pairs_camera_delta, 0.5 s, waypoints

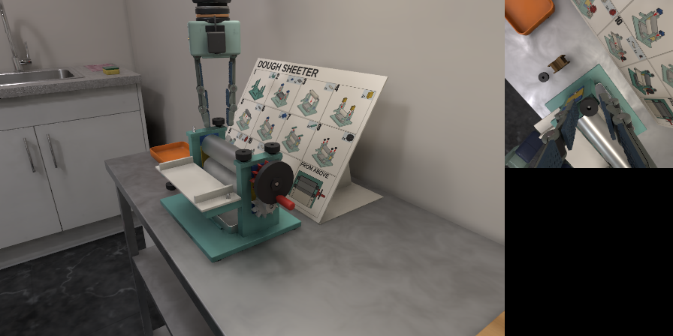R -72 -110 730, 1 92 39, 98 -9 18, 36. Base. Camera 1171, -2 -92 -40

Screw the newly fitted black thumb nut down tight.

position x=+0 y=-1 z=+0 rotation rx=-0.8 ry=-46.8 rz=-20.5 | base forward=+0 left=+0 turn_left=+0.0
